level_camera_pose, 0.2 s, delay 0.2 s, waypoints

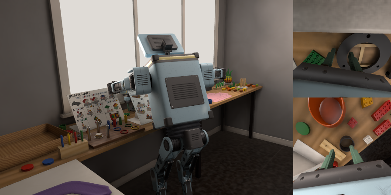R 339 463 2000, 0 100 0, 99 0 15, 47. L -169 560 1989, 1 100 0, 85 -1 52, 42. Base. Camera 584, -1 22 97, 100 4 0
R585616750500600500599500515047 L458640747501600500585499552042 B500500500

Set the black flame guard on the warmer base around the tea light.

L458642747501600500586500552042
